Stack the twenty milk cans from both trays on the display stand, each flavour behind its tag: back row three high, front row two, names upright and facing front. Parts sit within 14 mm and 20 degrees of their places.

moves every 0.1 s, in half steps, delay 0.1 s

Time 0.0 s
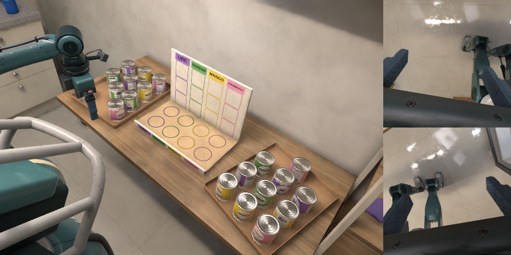C544 R560658279500600501557500418110e542627209 L429642417500600501557500418110e361605391

hold
B501501500
B504504502
B508508504
B512513505
B515517507
B519521509
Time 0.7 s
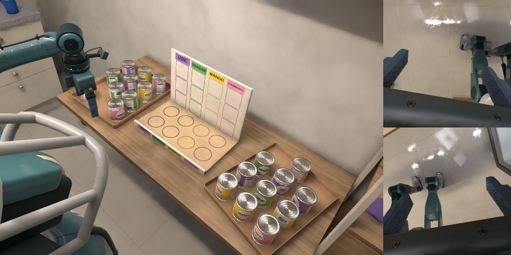C544 R561658284500600501558501418110e544627214 L429642421500600501557500418110e361605394

B522524510
B525527511
B528530513
B530533514
B532535515
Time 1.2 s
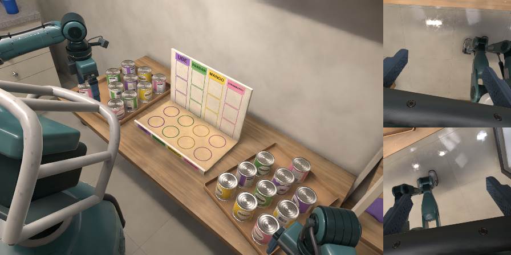C544 R563658307500600501561501421110e549627236 L426642438500600501560500420110e359605409

B533537516
B535538516
B536539516
B536539517
B536540517
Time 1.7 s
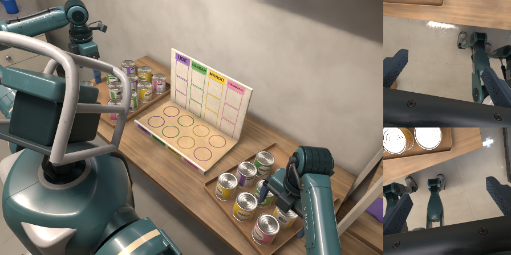C544 R565658341500600501565500424110e555627269 L420642464500600501565500424110e356605431

B536539517
B535539516
B534537516
B532535515
B530533514
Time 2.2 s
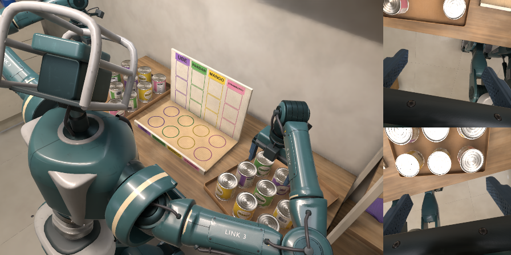C544 R565658377500600500570500428110e559627305 L413642491500600501569500428110e350605454

B528530513
B525527512
B522524510
B519521508
B516517507
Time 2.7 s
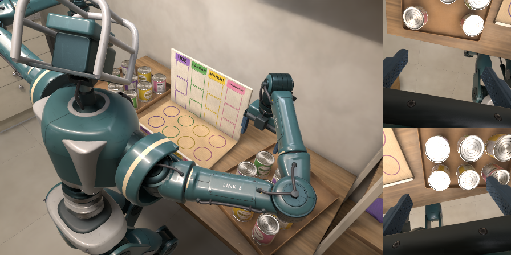C544 R564658404500600500573500432110e561627331 L406642511500600500573500431110e345605471

B512512506
B508508504
B504504502
hold
hold
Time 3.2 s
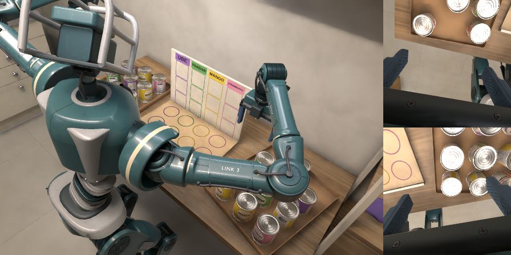C544 R563658414500600500574500433110e561627342 L404642518500600500574500433110e343605477

hold
hold
hold
hold
L503502504502500498500
L508504511504498497500
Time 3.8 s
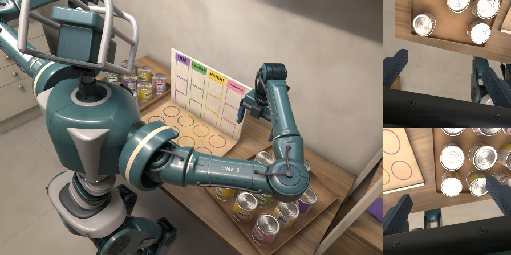C544 R563658414500600501574500433110e561627342 L404642518500600501574500433110e343605477

L511504518507496495500
L516506524509494492500
L522508531510492490500
L527510538514492485500
L530508546517490483500
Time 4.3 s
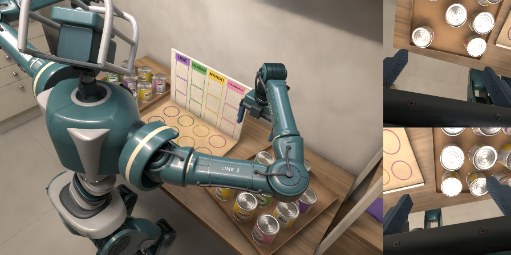C544 R563658414500600501574500433110e561627342 L408643525507599508577500437110e344607479

L533508549519488480500
L538506554521488478500
L543504562522488476500
L548500567524488474500
L550498568525488469500e503522518
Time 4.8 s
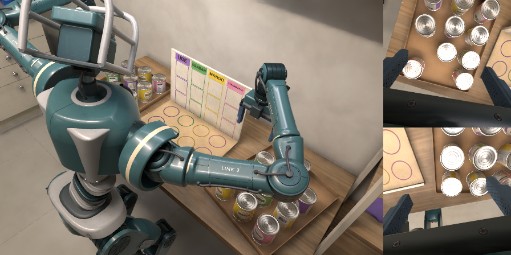C544 R563658414500600501574500433110e561627342 L417645539523593528583495445110e344612483

L553492570526488465500e503524516
L555486572528488463500e503528518
L559480571528490461500e504536522
L560474567529492456500e506536521
L560468563529494454500e505536519
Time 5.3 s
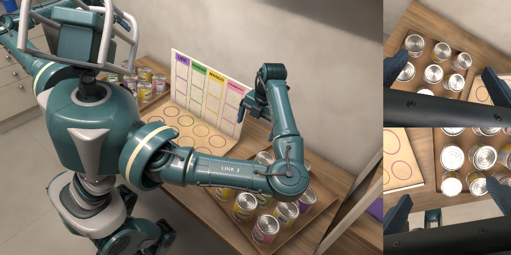C544 R563658414500600501574500433110e561627342 L432642558547572551585481450110e345619489

L560460555528496452500e505540519
L559456549528500451500e507540519
L557450539530504448500e507542517
L552446530529508446500e509550519
L547444516529512446500e511552518
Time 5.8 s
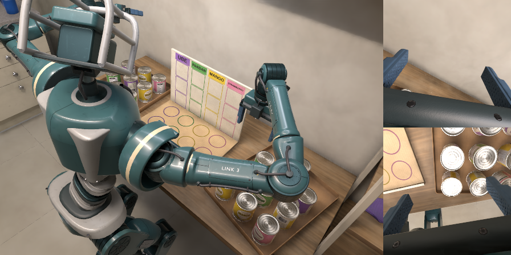C544 R563658414500600501574500433110e561627342 L447631571570531565571459443110e347629494

L542444507530516448500
L536446496532520452500
L528450485537524455500
L524462476538526463500e520560513
L521476470538526473500e525556514
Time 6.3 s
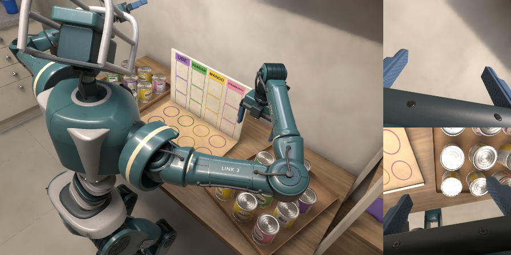C544 R563658414500600501574500433110e561627342 L456617570583479552539455420110e351643498

L526486463538528483500e527550514
L529500458537528492500e531546515
L535514453538528499500e533540515
L542528448536530506500e537536516
L548538447533532515500e542534517
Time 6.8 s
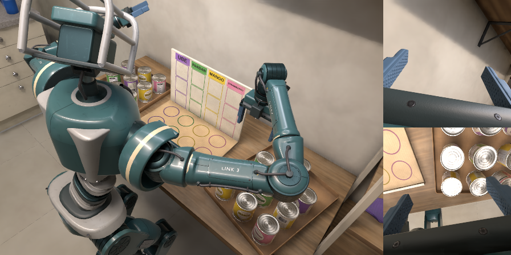C544 R563658414500600501574500433110e561627342 L464617560589459518513484402110e358656502

L551552444532532521500e542528517
L551566444531532525500e542522517
L552576446528532532500e546518518
L551584453525530538500e548516518
L547592457522528543500e550512518
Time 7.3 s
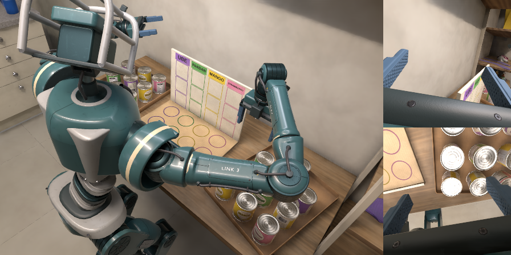C544 R563658414500600500574500433110e561627342 L478633545596480482483509402110e370663506

L543600464520526545500e549508516
L534602474519522550500e549504516
L527602481517518554500e549502516
L518598489518514556500e549500514
L512594498518510556500e549496512
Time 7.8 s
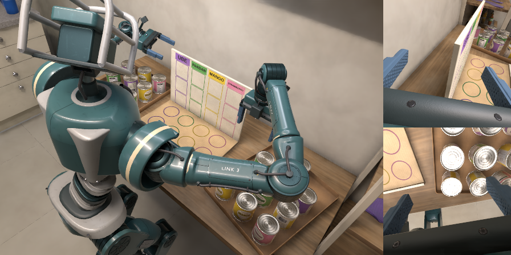C544 R563658414500600500574500433110e561627342 L488659538589527462458511410110e383666511

L503586506516506556500e546494510
L496580513515502554500e544492511
L491570518515498554500e544492509
L486558523517494552500e544490509
L482546525517492550500e540486507
